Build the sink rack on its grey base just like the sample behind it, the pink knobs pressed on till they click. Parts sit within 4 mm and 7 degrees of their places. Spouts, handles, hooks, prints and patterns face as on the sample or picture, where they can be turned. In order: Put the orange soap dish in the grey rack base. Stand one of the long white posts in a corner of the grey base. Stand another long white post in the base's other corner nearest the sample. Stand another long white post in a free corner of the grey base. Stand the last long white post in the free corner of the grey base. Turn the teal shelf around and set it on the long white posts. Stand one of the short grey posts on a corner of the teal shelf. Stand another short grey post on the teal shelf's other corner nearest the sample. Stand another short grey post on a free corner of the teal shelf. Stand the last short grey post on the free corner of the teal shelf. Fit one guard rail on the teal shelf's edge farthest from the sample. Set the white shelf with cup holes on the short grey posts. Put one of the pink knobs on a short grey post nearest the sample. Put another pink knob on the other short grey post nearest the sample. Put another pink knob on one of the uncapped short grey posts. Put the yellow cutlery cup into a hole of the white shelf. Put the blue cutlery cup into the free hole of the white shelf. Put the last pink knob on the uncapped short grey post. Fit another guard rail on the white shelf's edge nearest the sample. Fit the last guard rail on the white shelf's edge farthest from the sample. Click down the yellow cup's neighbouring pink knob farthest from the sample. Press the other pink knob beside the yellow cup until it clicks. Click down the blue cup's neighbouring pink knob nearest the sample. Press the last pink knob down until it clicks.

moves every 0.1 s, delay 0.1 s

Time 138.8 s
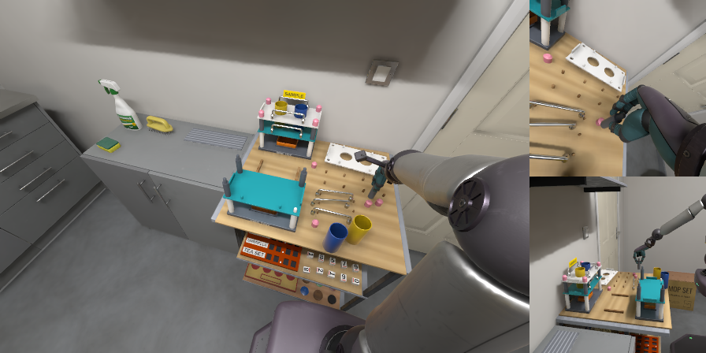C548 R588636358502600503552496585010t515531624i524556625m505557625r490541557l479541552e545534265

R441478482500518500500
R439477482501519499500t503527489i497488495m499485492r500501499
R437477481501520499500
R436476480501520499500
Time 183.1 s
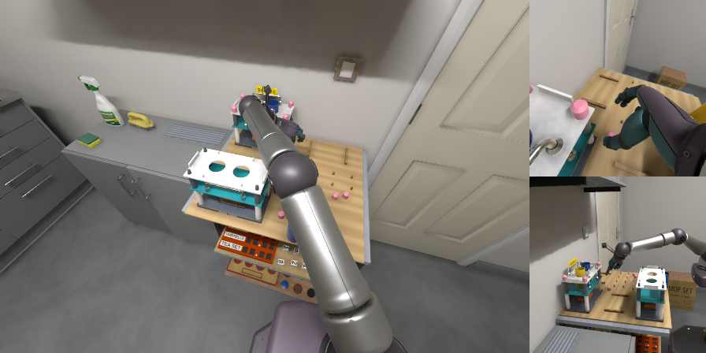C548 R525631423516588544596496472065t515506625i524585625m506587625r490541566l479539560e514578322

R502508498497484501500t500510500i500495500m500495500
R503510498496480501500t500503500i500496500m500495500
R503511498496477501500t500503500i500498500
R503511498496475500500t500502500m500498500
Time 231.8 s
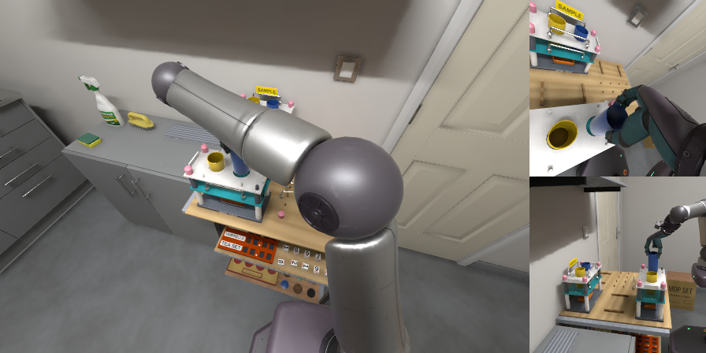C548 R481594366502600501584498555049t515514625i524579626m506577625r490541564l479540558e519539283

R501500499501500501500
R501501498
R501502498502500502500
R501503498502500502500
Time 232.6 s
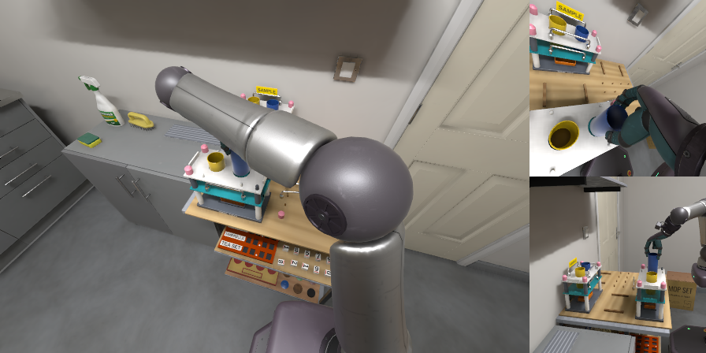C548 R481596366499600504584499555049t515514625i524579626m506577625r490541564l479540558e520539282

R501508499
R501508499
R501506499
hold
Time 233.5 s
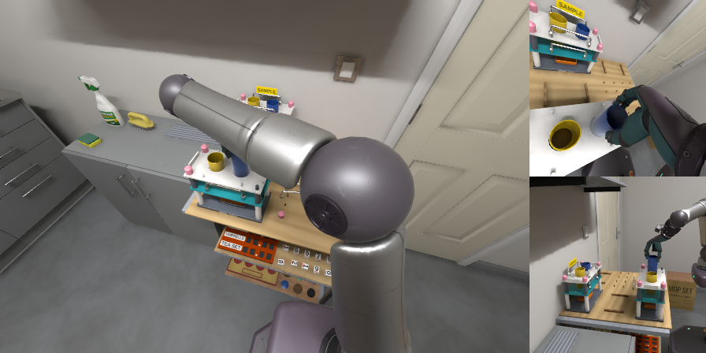C548 R481599366499600504584499555049t515514625i524579626m506577625r490541564l479540558e521539282

R501521497
R501526498
R501529499
R501530499
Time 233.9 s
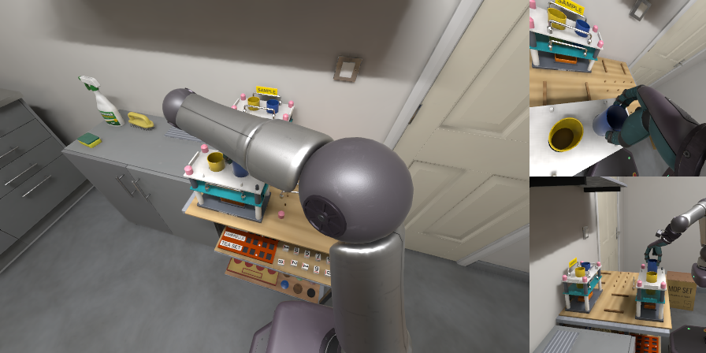C548 R481606366499600507584497554049t515514625i524579626m506577625r490541564l479540558e520539282

R501525499
R501518498
R501510499
hold
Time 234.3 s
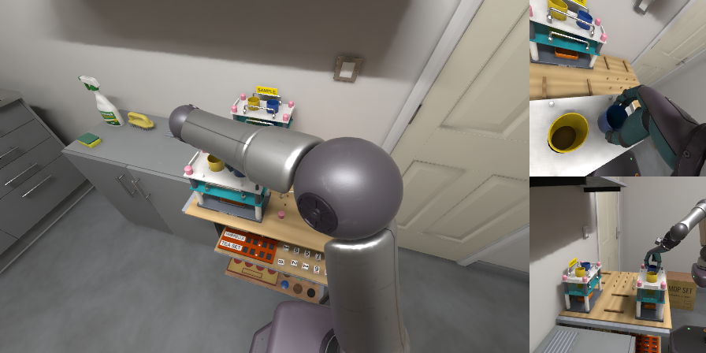C548 R481613366499600507584497554049t515514625i524579626m506577625r490541564l479540558e519539283

hold
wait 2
Rt500501500m500499500
R500498498t501500500m500500501
Rt500498500i500502500m500502500
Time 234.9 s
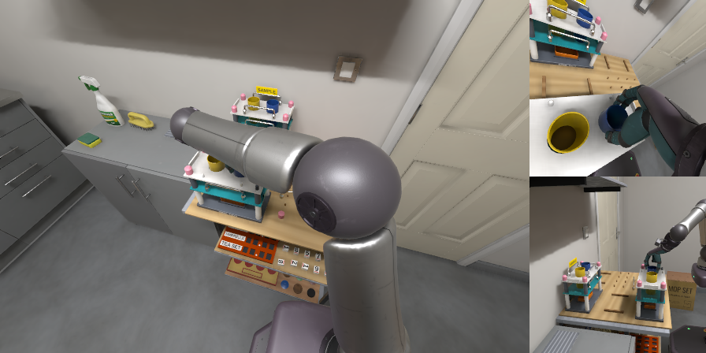C548 R481614366499600507584497554049t515514625i524579626m506577625r490541564l479540558e519540284

Rt500495500i500505500m500504500
R501497499t500490500i500510500m500512499
R501496499t500491500i500510500m500511500r500500501l500500501
R501490499
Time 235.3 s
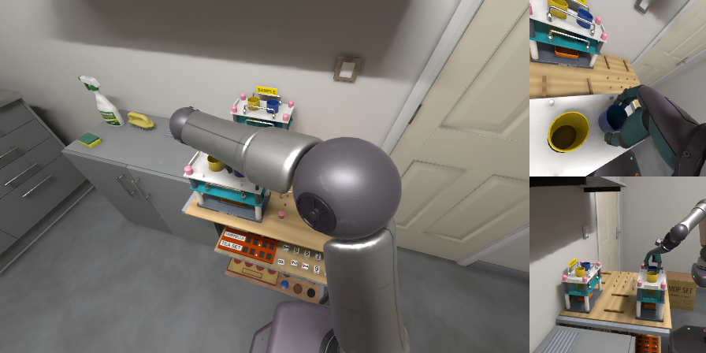C548 R481614366499600507584497554060t515508625i524585626m506583626r490541564l479540558e519540283

R503484498
R513478493500497500500
R527477487500493499500
R541484481500487499500
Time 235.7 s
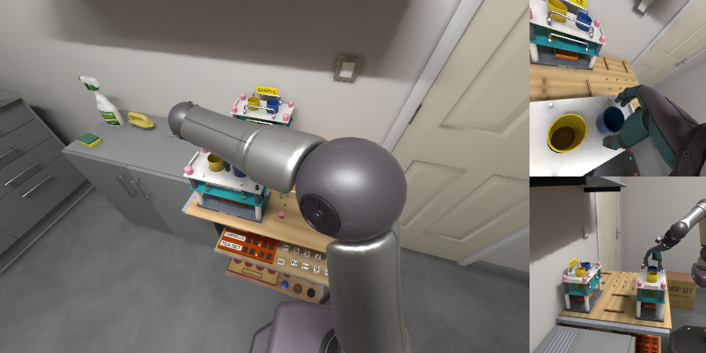C548 R482610366499600506584497555073t515503625i524591626m506590626r490541565l479539559e520539282

R549494477499481499500r500499501
R553506475499478499500
R553513475499476499500
R551521476499476499500
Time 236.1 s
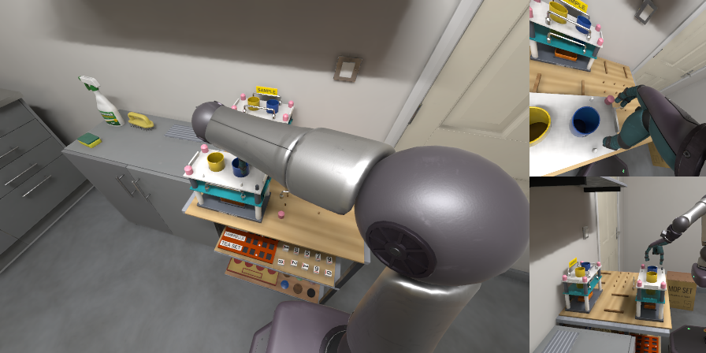C548 R495607360499600506573497568073t515503625i524591626m506590626r490540566l479540559e532532270

R547528478499475498500
R539538481499475498500
R530546485500475498500
R519553490500475499500
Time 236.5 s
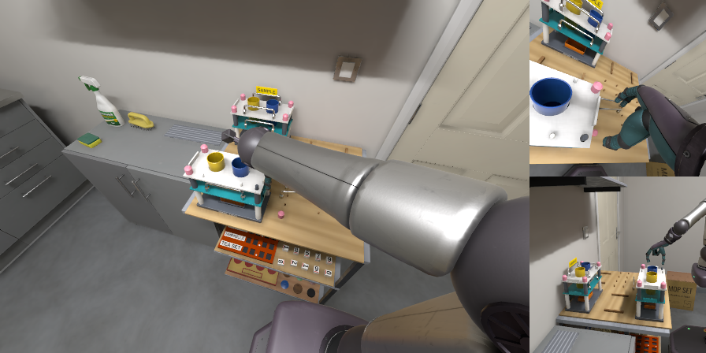C548 R510615353499600504553497585073t515503625i524591626m506590626r490540566l479540559e541529257

R510556494500475499500
R505559497500475499500
R502559499500476499500
R501558499500479499500
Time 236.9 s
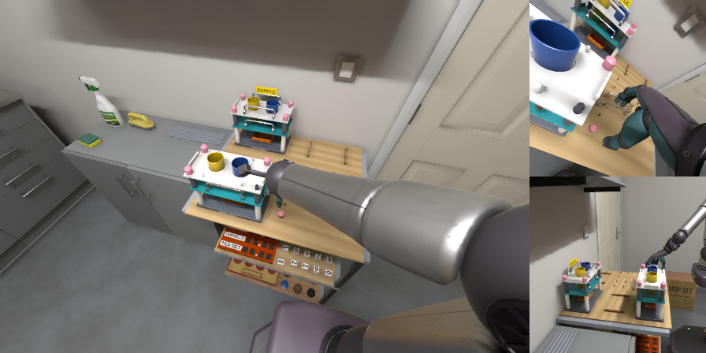C548 R514632352500600504528496596073t515503625i524591626m506590626r490540566l479540559e541529258

R500555498500482499500
R500545497499488500500
R500533496499493500500
R500521497
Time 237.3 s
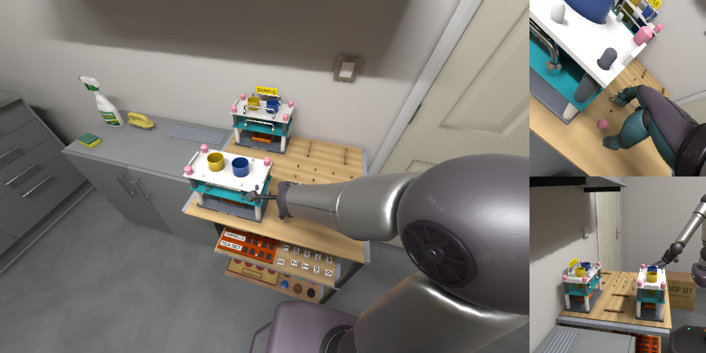C548 R514650352500600504508496600073t515503625i524591626m506590626r490540566l479540559e536531269

R500512498
R500506499
hold
hold
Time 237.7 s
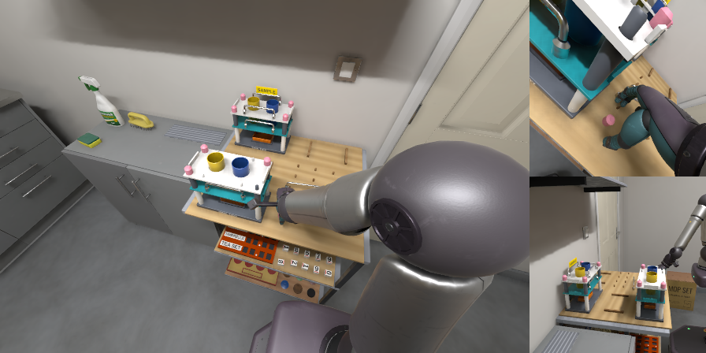C548 R514656351500600503505497600073t515503625i524591626m506590626r490540566l479540559e533533273

hold
hold
R501507500t500503500i500496500m500496500
R501514500t500510500i500489500m500488500
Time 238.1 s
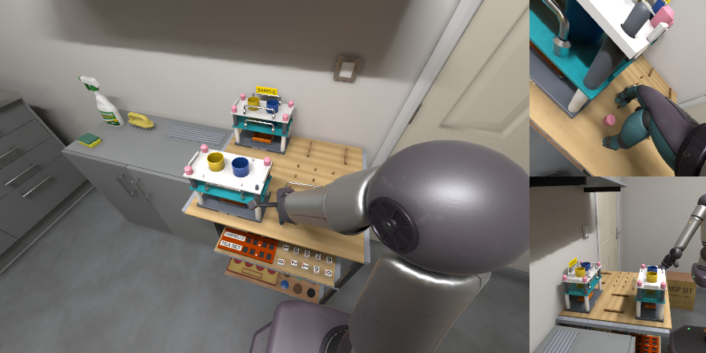C548 R514656351500600503505497600073t515503625i524591626m506590626r490540566l479540559e533533274

R501519500501500500500i500489500m500488500
R501518500t500509500i500489500m500488500
R501512499t500509500i500488500m500487500
Rt500509500i500487500m500487500
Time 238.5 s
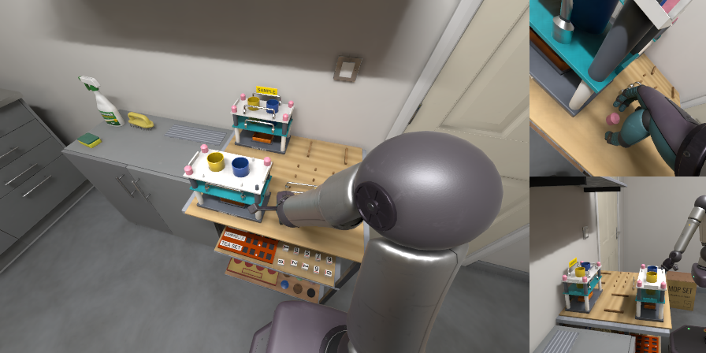C548 R514661351500600504505496600047t515514625i524577626m506575626r490540566l479540559e532534279

Rt500510499i500487499m500488499
Rt500511499i500494499m500493499
R500500499t500511500i499495500
R500499499t500503499i499498500m500497499r500500499
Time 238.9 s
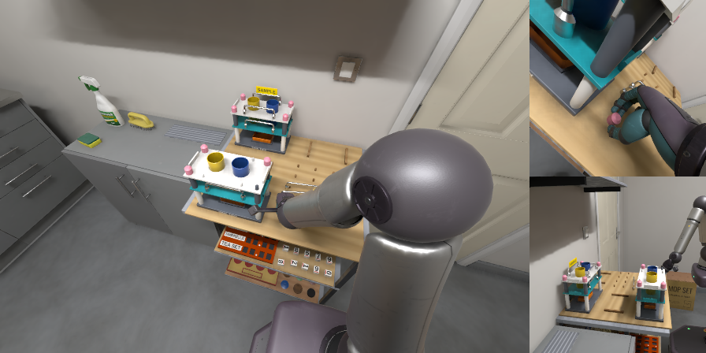C548 R514662351500600504505496600021t515527624i524563625m506562625r490540566l479540559e532535281

R501494499t501515495i498490497m500490496r500500498l500500498e495498492
R501486499t503529488i498484494m499483492r500500497e495495484
R501474499500499500500t504535484i498482493m499482491r500500497l501500497e497491472
R501463499500498500500t504533484i497484493r500500497e507488465
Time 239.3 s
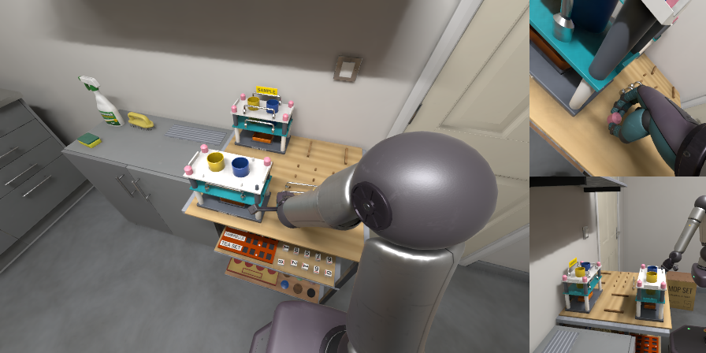C548 R514660351500600504505496600014t515530623i524559624m506559624r490540564l479540557e532535279

R500455499500496500500t504532486i496483494m499481492r500500497l501501498e518487461
R500451499500494500500t504528489i496485495m498483492r500500497l500500498
R500448499500492500500t503525491i497487496m496484493r500500497l500500498
R500445499500491500500t502519494i498491497m495487494r500500497l500500498
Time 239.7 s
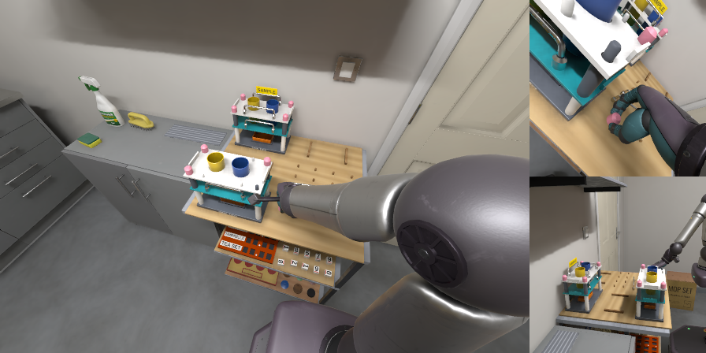C548 R515647351500600504501496600014t515530624i524559625m510560626r491540560l479540554e536531268

R499441498499490500500t501511497i499495498m498491496r500501497l500501498
R493438497499489500500t501504499i500498499m501497498l500501498
R485436496499488500500t501503500i500499500m501498499r499501499
R474437494500487501500t500505499m500497499r499502500
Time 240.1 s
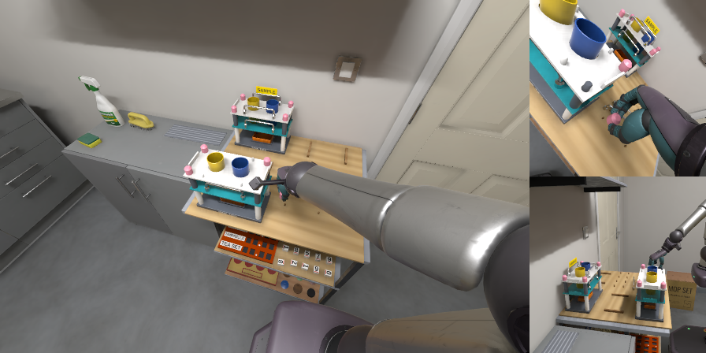C548 R514629351500600504491496600016t516528624i524559625m506559625r491540557l479541552e543529255

R464441492500487501500t500509498i499497499m500495498
R458449491500488501500r500502499l500501500
R455458491499490500500t500508498
R462471492499493500500t500509498
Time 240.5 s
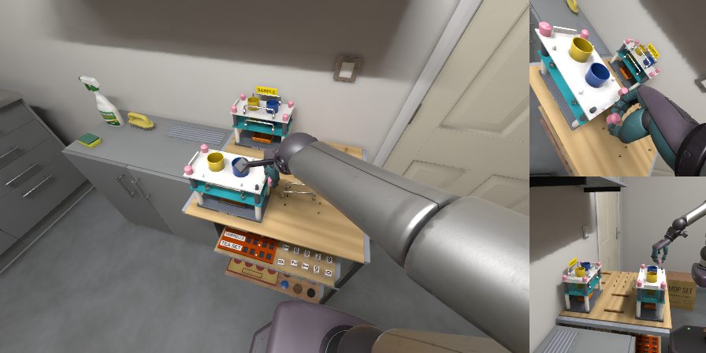C548 R503611350499600504478496598016t516528624i524559625m507559625r490543557l478542551e545528246

R473485494t501510497i499496499m499494498
R485496496t501511497l500500499
R493502498
Ri499495498m500494497
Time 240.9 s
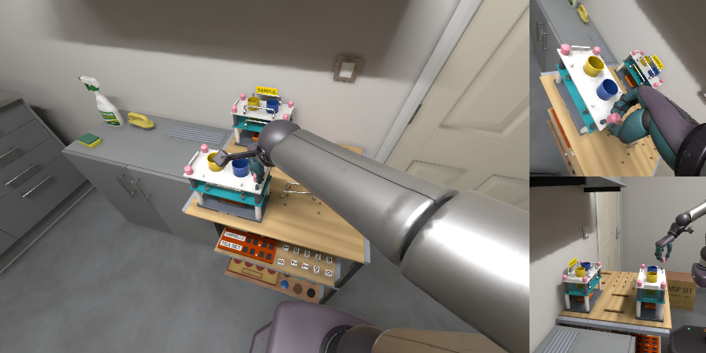C548 R494606348499600503474497596015t516529624i523560625m506559626r490543556l478542551e545528246

R500502499
Rt500511497
Rt500513497i499494499m500493497
Rt500515496i499493498m500492497
